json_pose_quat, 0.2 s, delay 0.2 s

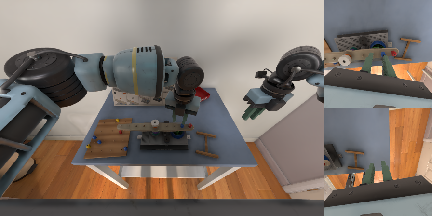R 448 -342 163, 0 0 -100, 11 -99 0, 21. L 451 -71 134, 0 -1 -100, -33 -94 1, 28. Base. Head 0 46. Camera 177 -1 489, 69 0 -72, 0 -100 0
{"right": {"position": [0.448, -0.342, 0.163], "rotation": [0.001, -0.998, -0.055, 0.001], "gripper": 0.021}, "left": {"position": [0.451, -0.071, 0.134], "rotation": [0.003, 0.986, -0.168, 0.000], "gripper": 0.028}, "base": [0.000, 0.000, 0.000], "head": [0.001, 0.803]}

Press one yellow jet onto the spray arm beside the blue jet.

{"right": {"position": [0.448, -0.342, 0.162], "rotation": [0.000, -0.998, -0.055, 0.001]}, "left": {"position": [0.479, 0.026, 0.149], "rotation": [-0.001, 0.986, -0.167, -0.001]}, "head": [0.000, 0.802]}
